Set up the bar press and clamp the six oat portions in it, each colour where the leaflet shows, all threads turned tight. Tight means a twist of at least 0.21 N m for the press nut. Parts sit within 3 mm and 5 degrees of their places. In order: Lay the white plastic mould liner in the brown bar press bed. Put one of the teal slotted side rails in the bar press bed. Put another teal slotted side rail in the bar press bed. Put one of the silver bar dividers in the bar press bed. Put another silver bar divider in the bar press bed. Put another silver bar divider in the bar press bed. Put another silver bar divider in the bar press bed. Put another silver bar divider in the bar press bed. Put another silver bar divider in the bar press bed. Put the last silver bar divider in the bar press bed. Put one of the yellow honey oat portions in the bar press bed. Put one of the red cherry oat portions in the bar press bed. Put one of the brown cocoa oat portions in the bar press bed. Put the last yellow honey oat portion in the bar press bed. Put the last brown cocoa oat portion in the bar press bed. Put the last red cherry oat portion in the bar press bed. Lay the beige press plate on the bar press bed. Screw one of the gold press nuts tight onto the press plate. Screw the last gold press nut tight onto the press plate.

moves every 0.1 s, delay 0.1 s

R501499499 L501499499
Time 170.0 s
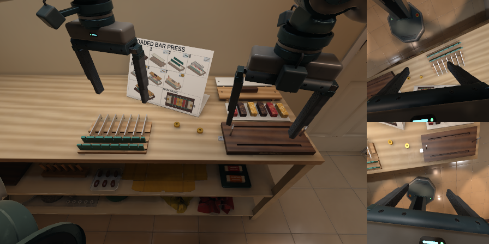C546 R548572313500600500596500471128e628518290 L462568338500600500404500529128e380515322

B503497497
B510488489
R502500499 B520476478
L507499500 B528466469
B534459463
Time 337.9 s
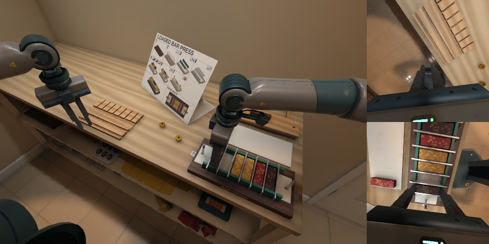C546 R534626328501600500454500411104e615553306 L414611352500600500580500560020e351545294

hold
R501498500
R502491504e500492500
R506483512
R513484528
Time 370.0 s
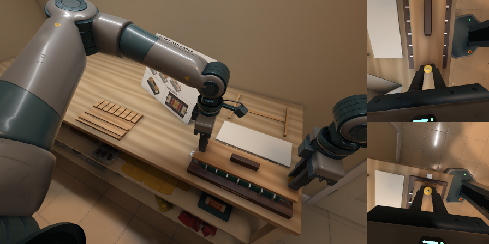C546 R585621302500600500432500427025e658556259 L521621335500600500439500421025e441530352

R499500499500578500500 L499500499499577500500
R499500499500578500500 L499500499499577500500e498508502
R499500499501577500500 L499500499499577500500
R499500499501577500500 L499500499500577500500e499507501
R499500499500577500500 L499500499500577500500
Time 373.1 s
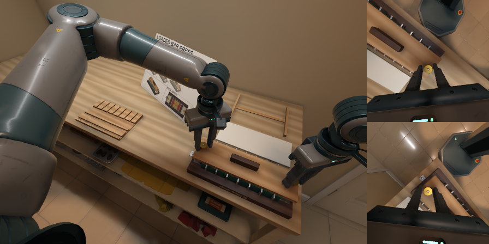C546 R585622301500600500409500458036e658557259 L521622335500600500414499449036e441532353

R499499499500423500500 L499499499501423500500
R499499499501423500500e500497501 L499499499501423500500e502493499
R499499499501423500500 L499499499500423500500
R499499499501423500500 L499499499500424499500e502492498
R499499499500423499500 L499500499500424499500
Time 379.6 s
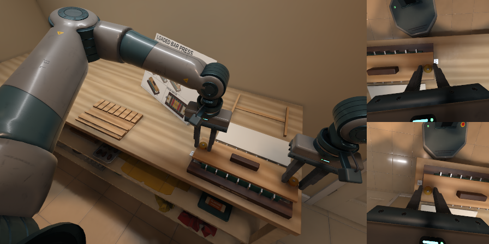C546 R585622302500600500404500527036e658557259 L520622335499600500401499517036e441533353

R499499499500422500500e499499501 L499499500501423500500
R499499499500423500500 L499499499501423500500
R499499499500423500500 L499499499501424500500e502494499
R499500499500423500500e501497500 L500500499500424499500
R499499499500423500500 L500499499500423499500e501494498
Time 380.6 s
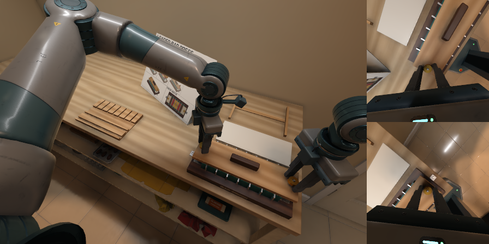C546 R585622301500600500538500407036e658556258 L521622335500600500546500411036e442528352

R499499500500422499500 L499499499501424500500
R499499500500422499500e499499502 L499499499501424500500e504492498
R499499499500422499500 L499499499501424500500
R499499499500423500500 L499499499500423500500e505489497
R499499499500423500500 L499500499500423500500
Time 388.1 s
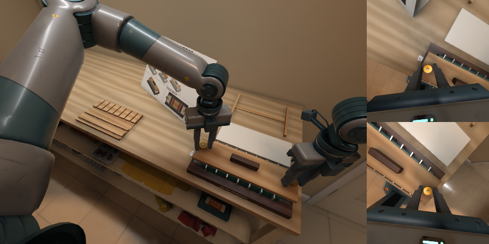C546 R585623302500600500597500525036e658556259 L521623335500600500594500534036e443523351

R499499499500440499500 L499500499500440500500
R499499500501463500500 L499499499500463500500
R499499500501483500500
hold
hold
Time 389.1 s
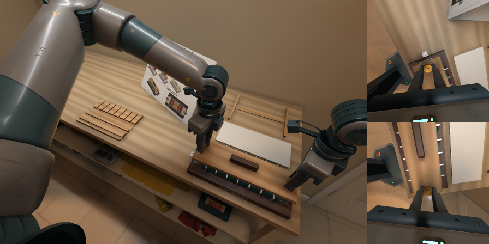C546 R585624302500600501582500558026e658558258 L520623335499600500577501564025e444524351

R499499499500576500500e500500501 L499499499500576500500
R499499499500577500500 L499499500500576500500
R499499499500577501500 L499499500500577500500e497509502
R499499499500577501500 L499499500499577500500
R499499499500577501500 L499499500499577500500
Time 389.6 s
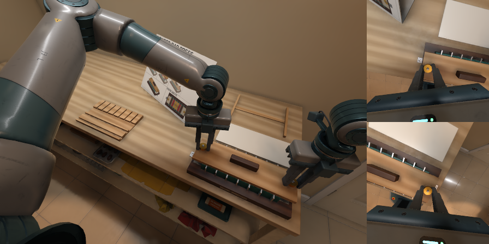C546 R585624302500600500586500449026e658559259 L521623335500600500590500457025e443527352

R499499499500577501500e500501500 L500499499499577500500e498508502
R499499499500577500500 L500499499500577500500
R499499499500577500500 L500499499500577500500
R499499499500578500500 L500499499499577500500e498508502
R499499499500578500500 L500499499499577500500
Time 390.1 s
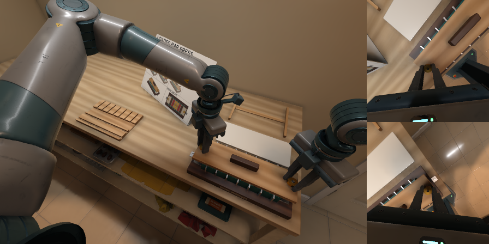C546 R585624301500600500498500400026e658559259 L520623335499600500507500400025e442530352

R499499499500577500500 L500499499499577500500e500505501
R499499499500577500500 L500499499499577500500
R499499499501577500500e500501500 L500499499499577500500
R499499499500577500500 L500500499499577500500
R499499499500577500500 L500500499499577500500
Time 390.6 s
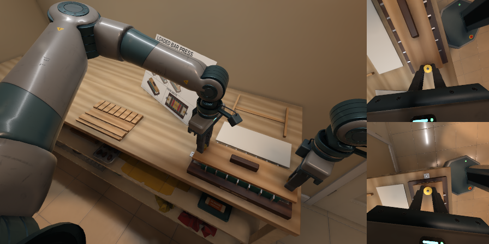C546 R585624302500600500417500444026e658561259 L520624335500600500423500437025e441533353

R499499499500577500500e500501500 L500500499499577500500e500507501
R499499499500577500500 L500500499499577500500
R499499499500578500500 L499500499500577500500
R499499499500578500500 L499500499500577500500e499507501
R499499499500577500500 L499499499500577500500
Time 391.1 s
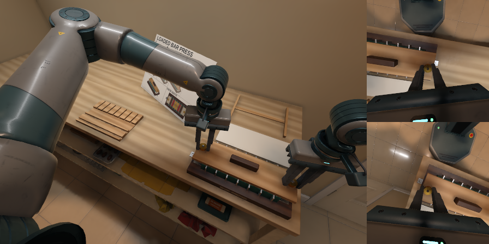C546 R585624302500600500411500545026e658562259 L521624335500600500407500536025e440535353

R499499499500577500500e500501500 L499499499500577500500e502504500
R499499499500577500500 L499499499500577500500
R499499499500577500500 L499499499500576500500
R499499499500561500500 L499499499500560500500
L499499499500537500500
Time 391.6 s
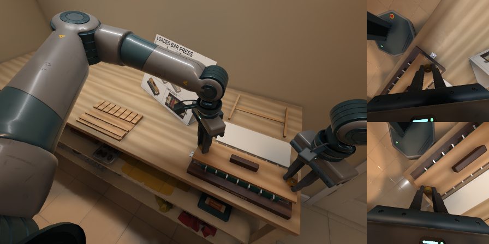C546 R585624302500600500495500600026e658562258 L521624335500600500485500599025e440537353

R499499499500517500500
hold
hold
L499499499500501500500
hold
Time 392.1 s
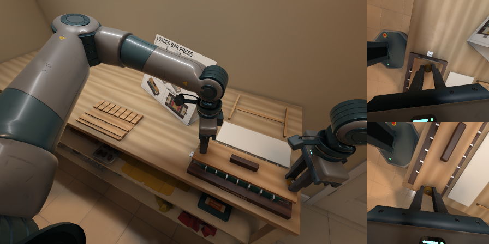C546 R585624302500600500517500598026e657563258 L521624335500600500508500600025e440538354

hold
R499499499500477500510 L499499499500477500511e501498500
R499499499500453500500 L499499499500453500500
R499499499500434500500e500496501 L499499499500434500500e504494499
R499499499500427500500 L499500499500427500500
R499499499500424500500 L499499499500425500500
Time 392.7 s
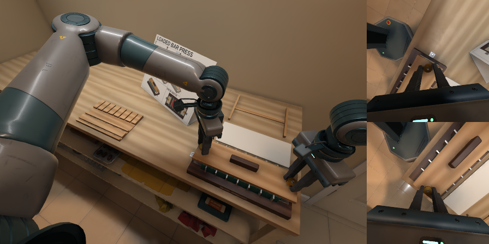C546 R585624302500600500460500592036e658562258 L521624335500600500451500587036e440536353

R499498499500423500500 L499499499500424500500e503495499
R499498499500423500500 L499499499500423500500
R499499499501423500500e500495500 L499499499500423500500
R499499499501423500500 L499499499500423500500
R499499500501423500500 L499499499500423500500
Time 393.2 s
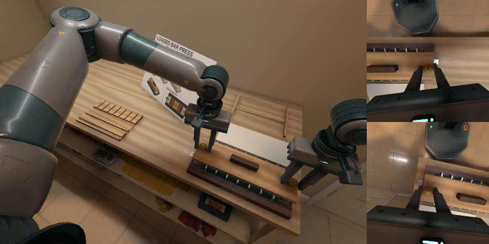C546 R585624301500600500401500510036e658560258 L521623335499600500400499501036e441534353

R499499500500423500500 L499499500500423500500e500496500
R499499499500423500500 L499499500501423500500
R499499499500423499500 L499499500501423500500
R499499499500423499500 L499500499501423499500e501495499
R498499499500423500500 L499499499500423499500
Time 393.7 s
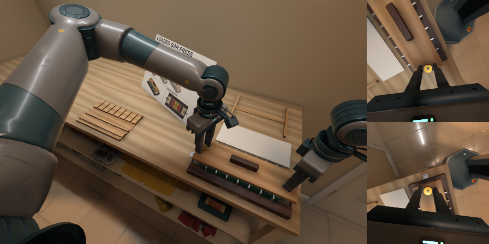C546 R585624301500600500434500425036e658560258 L521624335499600500441499419036e441533353

R498499499500423500500e501496500 L499499499500423499500
R499499499500423500500 L499499499500423500500e502494499
R499499499500423500500 L499499499500423500500
R499499500500423500500 L499499499500423500500
R499499500500423499500 L499499499501423500500e502494499
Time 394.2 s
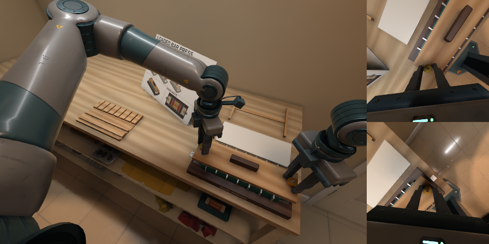C546 R585624301500600500543500410036e658559258 L521624335500600500551500414036e442530352

R499499500500423499500 L499500499501423500500
R499499499500423499500 L499499499500424500500e504491498
R499499499500423500500 L499499499500423500500
R499499499500423500500e500497500 L499499499500423500500
R499499499500423500500 L499499499500423500500
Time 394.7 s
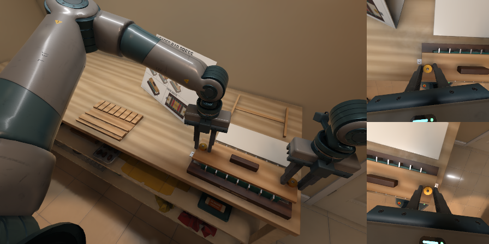C546 R585624301500600500600500493036e658559258 L521624335500600500600500502036e443527352

R499499499500423500500 L499499499500423500500
R499499499500423499500 L499499500500424500500e504491497
R499499499500439499500e501497501 L499500500500440500500
R499499499500462500500 L499499500501463500500
L499499499
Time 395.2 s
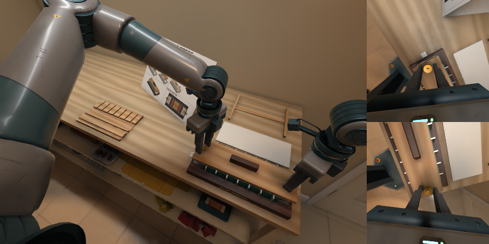C546 R585624301500600500566500575036e658557259 L521624335500600500560500580036e444523351

hold
hold
hold
R499499500501523500463 L499499499500523500464
R499499500501547500500 L499499499499546500500
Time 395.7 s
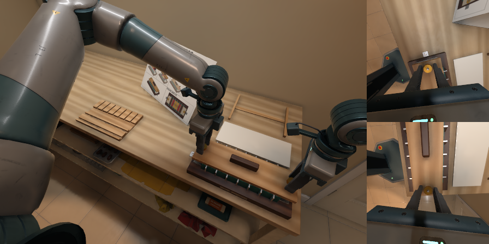C546 R585624301500600500566500575034e658557258 L521624335500600500560500580034e444523351

R499499499500565500500 L499499499499564500500
R499499499500572500500e499501502 L499499499500572500500e498510503
R499499499500575500500 L499499499500575500500
R499499499500576500500 L499499499500575500500
R499498499500576500500 L499499499500575500500e498509502
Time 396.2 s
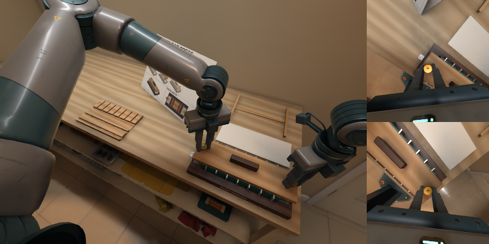C546 R585624302500600501600500490026e658559258 L520624335500600500600500499025e443527352

R499498499500576500500 L499499499500576500500
R499498499500576500500e499502502 L499499499500576500500
R499498499500576501500 L499499499500576500500
R499498499500576501500e500500500 L500499499500576500500e498508502
R499498499500576501500 L500499499500576500500
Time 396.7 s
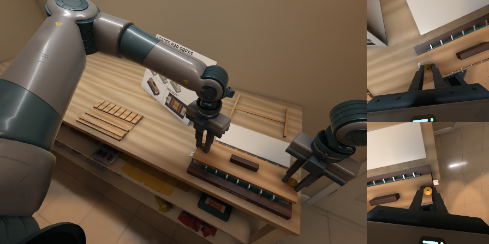C546 R585624301500600500551500414026e658560258 L520624335500600500559500419025e442530352

R499498499500576500500 L500499499500576500500
R499498499500576500500e500501500 L500499499500575500500e500506501
R499498499500576500500 L500499499500575500500
R499498499500576500500 L500499499500576500500
R499498499500576500500 L500499499500576501500e502505501
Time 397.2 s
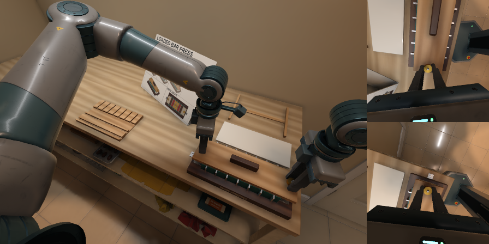C546 R585624302500600500443500418025e658560258 L520624335500600500451500413025e441532353

R499499499500576500500e501500500 L500499499500576501500
R499499499500576500500 L500499499500576501500
R499499498500576500500 L500499499500576500500
R499499498500577500500 L500499499499576500500e501505501
R499499499500577500500 L499499499499577500500
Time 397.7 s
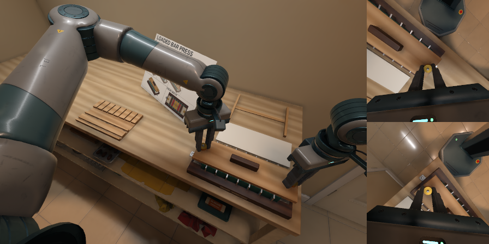C546 R585624301500600500400500506025e658560258 L520623335500600500400500497025e440534353

R499499499500578500500 L499499499500578500500
R499499499500574500500 L499499499500574500500
R499499499500555500500 L499499499500554500500
R500499499500532500500 L499499499500532500500
hold
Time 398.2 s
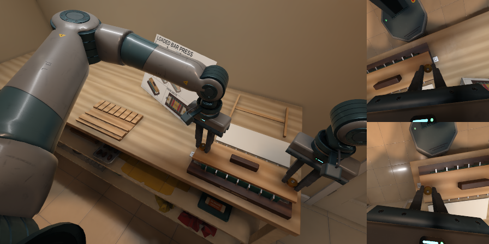C546 R585624301500600500437500578025e658562258 L521624335500600500430500571025e440536353

hold
hold
hold
R499499499500524499500e500498502 L499499499500523500500e500500500
R499499499500545500500 L499499499500545500500
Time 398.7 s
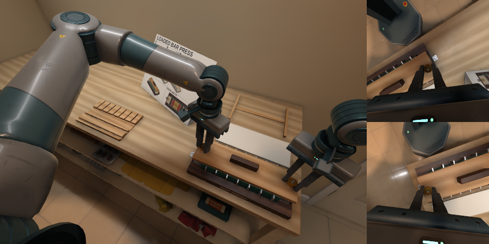C546 R585624301500600500443500582025e658562258 L521624335500600500435500576025e440536353

R499499499500563500500 L499499499500563500500e502501500
R500499499500566500500 L500499499500566500500
R500499499500550500500 L500499499500550500500
R499499499500529500500
L499499499
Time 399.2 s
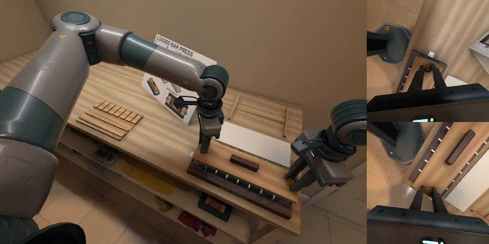C546 R585624302500600500511500599025e658562258 L521624335500600500501500600025e440537353

hold
hold
hold
R499499499500502500523 L499499499500502500523
hold
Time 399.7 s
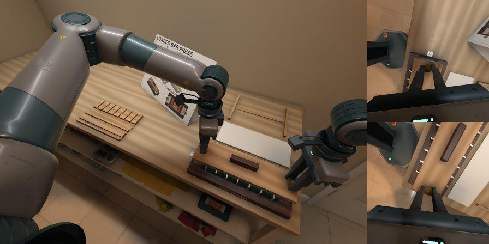C546 R585624302500600500517500599025e658563258 L521624335499600500506500600025e440537353

hold
hold
hold
hold
R499497499 L499497499
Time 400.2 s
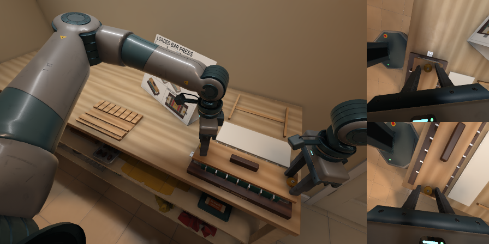C546 R585624302500600500518500598048e658563258 L521624335499600500508500600048e440537353

R499488499 L499487499
R499475499500500500526 L498473497500500499527
R499458499 L493457488
R499446499500500500540e499468506 L488447478500500500536e490464492
R498444499500500500519 L484446472
